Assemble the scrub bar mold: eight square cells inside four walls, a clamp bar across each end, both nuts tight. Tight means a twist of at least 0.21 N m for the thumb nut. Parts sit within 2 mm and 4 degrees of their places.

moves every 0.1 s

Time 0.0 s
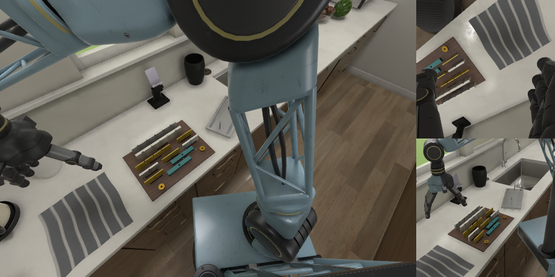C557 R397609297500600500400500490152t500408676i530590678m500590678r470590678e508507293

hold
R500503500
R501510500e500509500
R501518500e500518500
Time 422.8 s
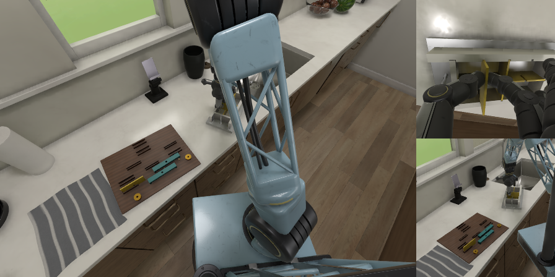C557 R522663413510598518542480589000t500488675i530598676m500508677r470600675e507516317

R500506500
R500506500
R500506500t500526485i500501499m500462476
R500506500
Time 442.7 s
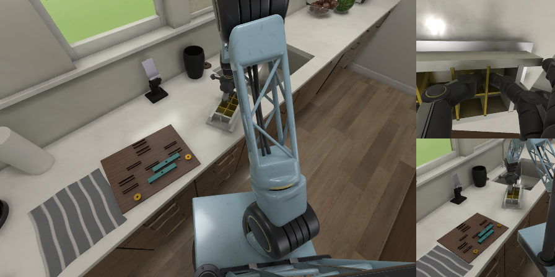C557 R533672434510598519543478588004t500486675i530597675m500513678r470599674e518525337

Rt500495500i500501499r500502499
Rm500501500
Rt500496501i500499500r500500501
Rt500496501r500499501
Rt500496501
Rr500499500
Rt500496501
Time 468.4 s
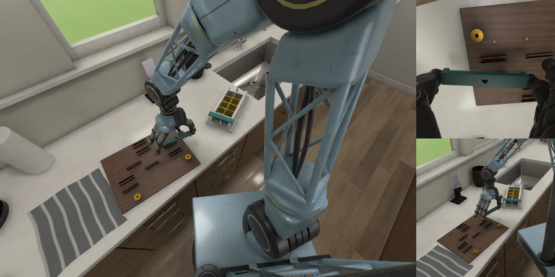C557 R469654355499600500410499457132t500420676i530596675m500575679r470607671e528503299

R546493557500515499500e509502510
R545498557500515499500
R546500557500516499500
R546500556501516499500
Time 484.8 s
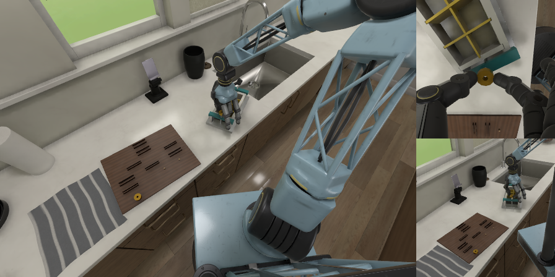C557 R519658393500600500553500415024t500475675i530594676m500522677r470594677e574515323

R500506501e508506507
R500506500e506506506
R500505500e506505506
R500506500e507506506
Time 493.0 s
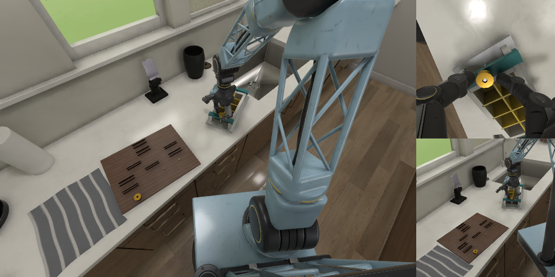C557 R519662394500600500443500582034t500470676i530624657m500528678r470623659e542509318

R500499500500451500500
R500500500500450500500
R500500500500450500500
R501500500500450500500
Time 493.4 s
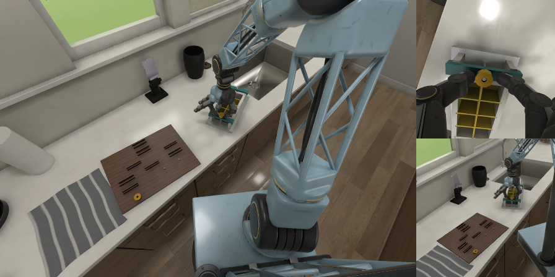C557 R519662394500600500403500525034t500470676i530625657m500528678r470623659e548510319

R501500500500450500500
R500500500500450500500
R500500500500451500500
R500500500500451500500
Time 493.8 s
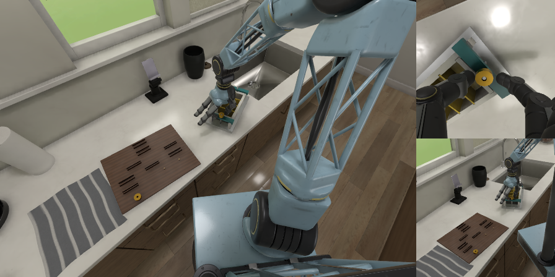C557 R519662394500600500410500457034t500470676i530625657m500528678r470623659e554511320

R501500500500450500500
R500500500500449500500
R500500500500449500500
R500500500500448500500
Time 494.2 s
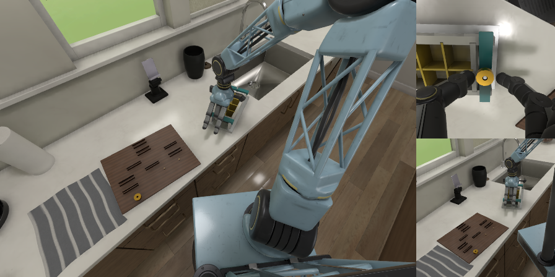C557 R519662394500600500461500408034t500470676i530625657m500528678r470623659e562512323

R501500500500448500500e526508507
R500500500500448500500
R500500500500449500500
R500500500500450500500
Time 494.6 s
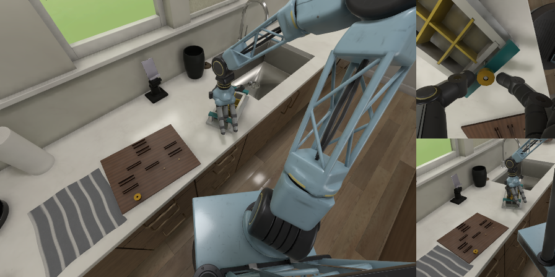C557 R519662393500600500533500406034t500470676i530625657m500528678r470623659e572516326

R500500500500465500500
R501500500500484500500
hold
hold
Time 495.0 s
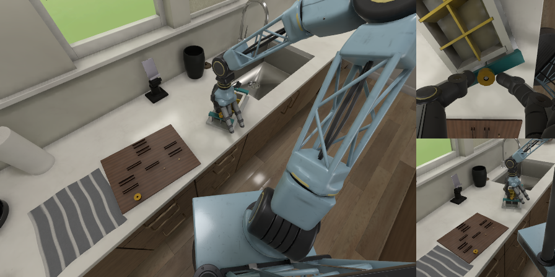C557 R519662394501600500554500416034t500470676i530625657m500528678r470623659e577518327

R500500500
Rt500504500m500496500r500502498
R500500500500502500500t500506500m500494500e505502501
R500500501500503500500e506503502
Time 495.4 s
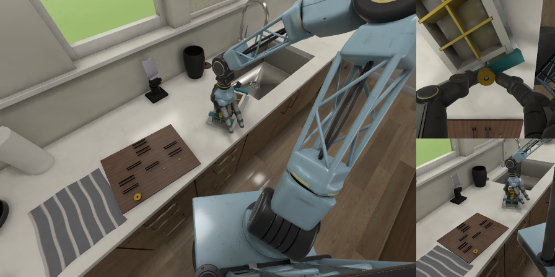C557 R519662394500600500553500415028t500474676i530625657m500525679r470622659e577518327

R501500501500505501500t500506500m500499500
R500500500500513500500t500502499m500496498
R500500500500530500500t500504498i500496504m500491497r500500499
R499500500500545500500t500504498i500493506m500489497r500496503
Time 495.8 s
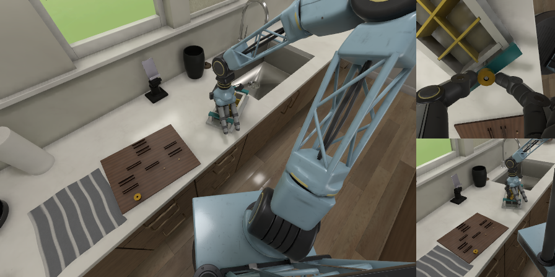C557 R519662394500600500526500403026t500475676i530623658m500524678r470620661e575517327

R500500500500551500500t500505498i500493506r500494505
R500500500500552500500i500492506r500495504
R500500500500552500500i500492506m500492498r500497502
R499500500500552500500i500492506
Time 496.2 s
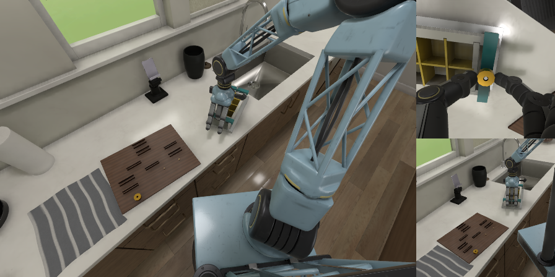C557 R519662394500600500454500411025t500475676i530614666m500523678r470611668e565514324

R499500500500552500500i500492505r500499501
R499500500500551500500i500493505
R500500499500550500500
R500500499500549500500i500495503
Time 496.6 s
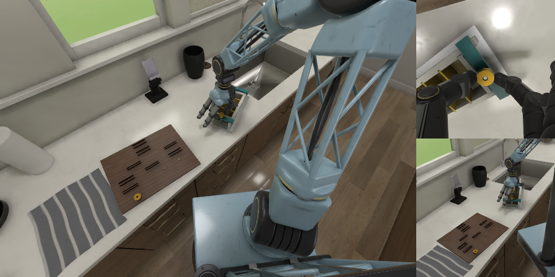C557 R519662394500600500407500463025t500474676i530607671m500522678r470611668e557511321

R500500499499550501500i500499501
R499500499499550501500
R499500499500550500500
R499500499500549500500i500504497m500494498
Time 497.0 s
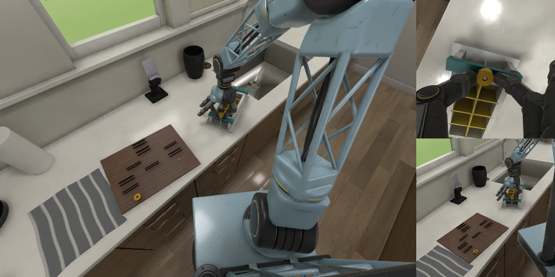C557 R519662394500600500405500533025t500474676i530606671m500522678r470611668e550510319

R499500499500549500500
R499500499499550500500
R498500499499550500500i500499500
R498500499500550500500i500497502
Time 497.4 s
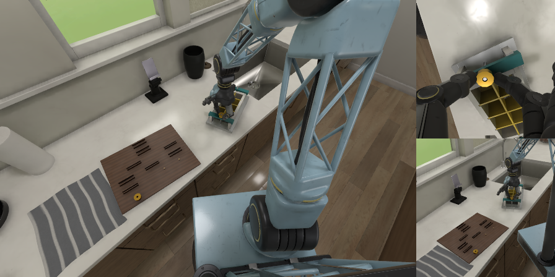C557 R520662394500600500449500586025t500474676i530608669m500522678r470611668e544509318

R499500499500549500500i500496503
R499500499500549500500i500495503
R499500500500550500500i500498501
R499500500500550500500i500501499
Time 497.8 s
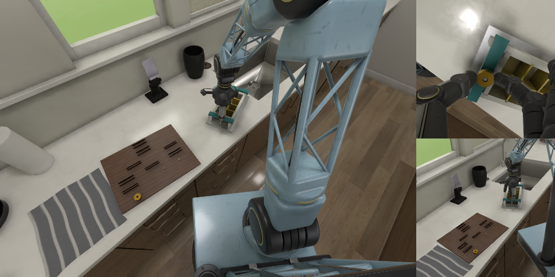C557 R520662394500600500518500598025t500474676i530604672m500523678r470611668e538509316

R498500500500550500500i500500499
R499500500500550500500
R499500500500550500500i500497501
R499501499499549500500i500496502
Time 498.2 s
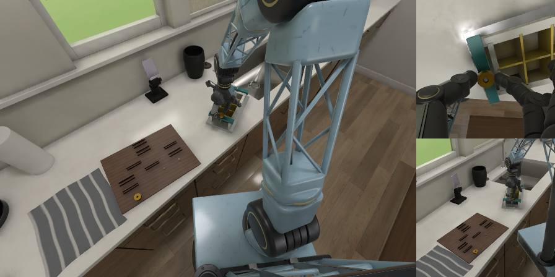C557 R519662394500600500577500563025t500475676i530603672m500524678r470611668e532509315

R500501499499549500500
R500500499500550500500
R500500499500550500500
R499501499500550500500
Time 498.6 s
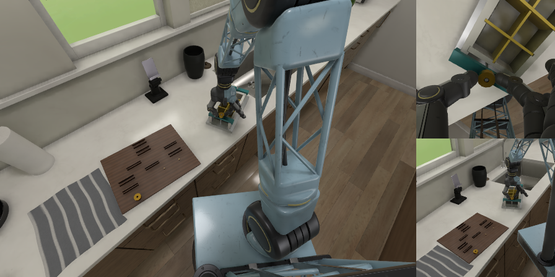C557 R519662394500600500600500498025t500476676i530601673m500524678r470611668e526509314

R499501499500550500500
R499500498500549500500
R499500498499549500500
R499501498499550500500
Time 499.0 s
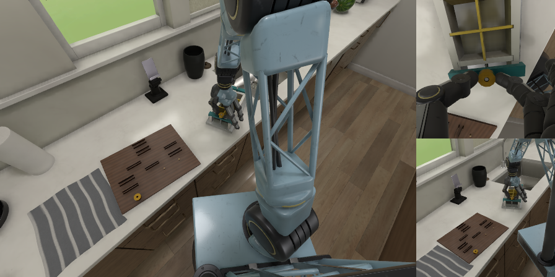C557 R520662394500600500575500434025t500476675i530600673m500525679r470611668e520510313

R499501499500550500500
R498501499500550500500
R499501499500550500500
R499501499499544500500
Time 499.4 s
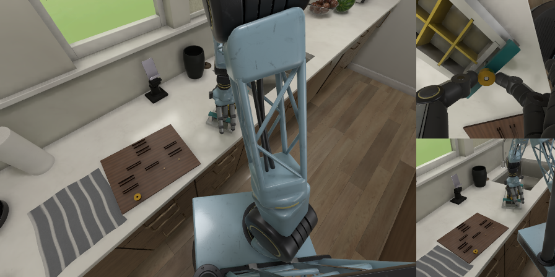C557 R520662394500600500514500401025t500476675i530600673m500524678r470611668e512512312

R499500499500526500500
R499500500500509500500m500491497e500500501
hold
Rt500504499m500492498
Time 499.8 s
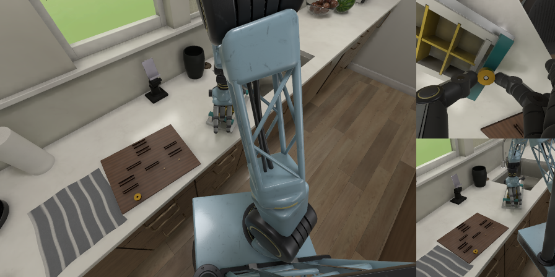C557 R519662394500600500499500400025t500476676i530600673m500524678r470611668e510512312

Rt500503499i500501499m500494498r500501499
R500500499500498500500t500501500i500501500m500497500
R500501500500496500500t500500499i500501500m500501500r500501500e496501500
R500500500500490500500t500499500i500499500e493502499
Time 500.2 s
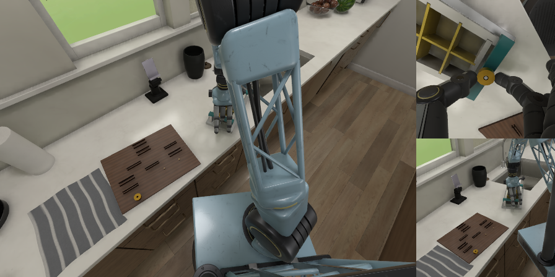C557 R519663394500600500503500400027t500475676i530602673m500525679r470612667e510512312

R500500500500482500500m500501500r500499501
R501500500500470500500t500499500i500499500m500501500e514497502
R502500500500459500500t500498500m500502500
R501500500500452500500t500496500m500503500
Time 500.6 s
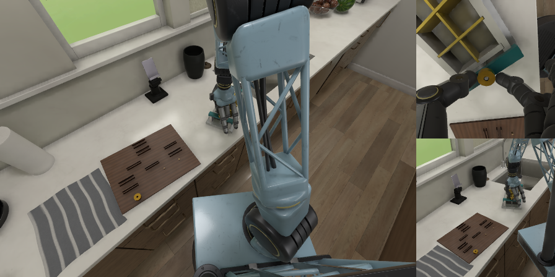C557 R519662394500600500548500412030t500473676i530600673m500527679r470611668e514511312

R499500500500450500500t500497500
R500500500500450500500
R502499502501450500500
R504499505501449500500t500499500m500497499
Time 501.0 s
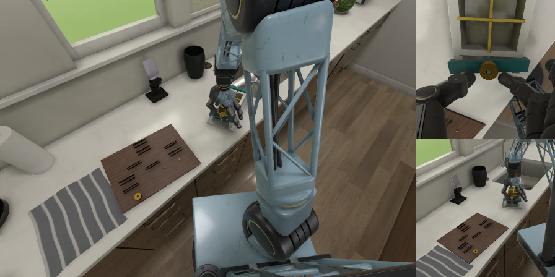C557 R519662392500600499593500463037t500471675i530600673m500531679r470611668e521510313

R501501502500514500500
Rm500496498
Ri500502499m500498499r500501499
R498500498i500509495r500505496
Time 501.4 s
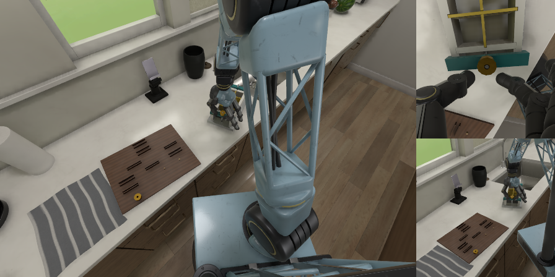C557 R519663393500600499583500444034t500471676i530601673m500527678r470610669e520510313

Ri500516490m500501500r500509493
R499499500i500518488r500511491
R499498500i500511492r500509493
R500498500i500508494r500509492
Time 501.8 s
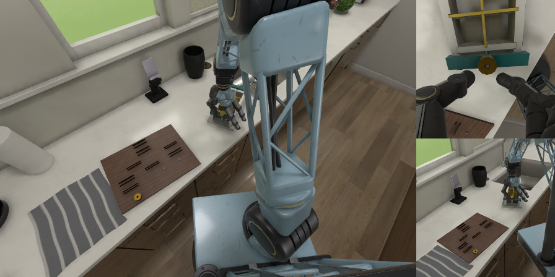C557 R518662393500600499583500445034t500471676i530618662m500528678r470617663e519510313

Ri500506496r500509493
R500499500i500505496r500505496
Rr500504496
Ri500501499
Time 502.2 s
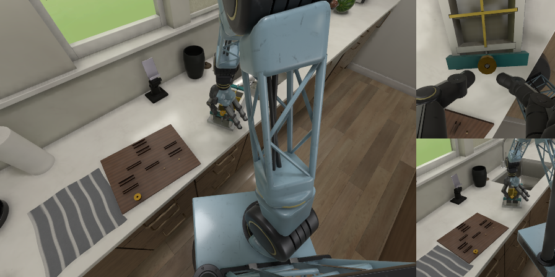C557 R518662393500600499583500445034t500471676i530623658m500528678r470623658e519510312

hold
R503500503i500501499
R506500508
R508500512
